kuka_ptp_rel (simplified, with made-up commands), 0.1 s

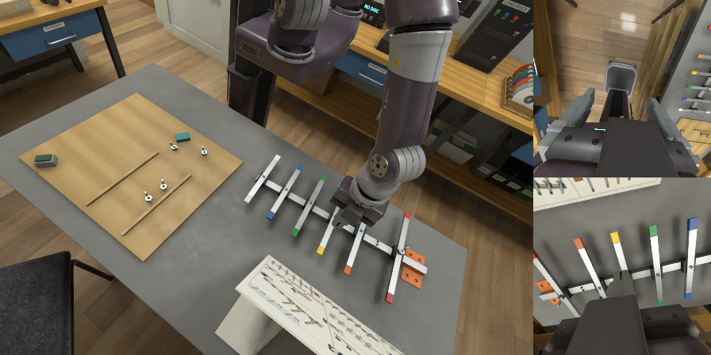R joints 38 35 32 80 -1 33 52, 397 -454 90, 0 0 -100, -100 0 0, 2. L joints -29 10 0 115 0 55 30, 350 25 321, 0 0 -100, 0 -100 0, 94. Torso joints 802. Base. Camera 323 -799 593, -20 54 -81, 82 55 16

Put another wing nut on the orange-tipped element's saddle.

R: PTP_REL {A1 -2.43, A2 1.33, A3 -0.65, A4 -1.53, A5 -0.33, A6 0.68, A7 1.53}
R: GRIP(0.0)
